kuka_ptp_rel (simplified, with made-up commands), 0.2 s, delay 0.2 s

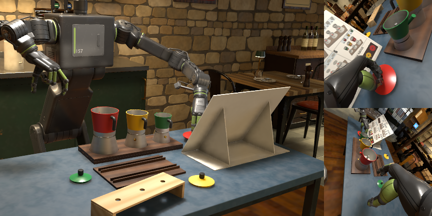R joints 107 80 -103 101 113 -61 -33, 453 -352 251, 0 0 -100, 64 77 0, 85, tips 15 -3 124, 24 96 125, 6 97 125, -10 40 66, -21 39 59. L joints 55 46 -64 75 80 -49 -21, 578 246 48, 0 0 -100, -75 66 0, 10, tips 16 -35 123, 24 -60 125, 6 -60 125, -10 -40 60, -21 -40 55. Torso joints 472. Base. Camera 1726 -921 567, -74 63 -26, 63 77 6

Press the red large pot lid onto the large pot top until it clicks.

R: GRIP(85.5)
L: PTP_REL {A1 0.18, A2 0.07, A3 0.05, A4 0.22, A5 -0.05, A6 -0.24, A7 0.22}
L: GRIP(0.0)
L: SET_little({little_x -0.4, little_y -0.8, little_z -1.1})
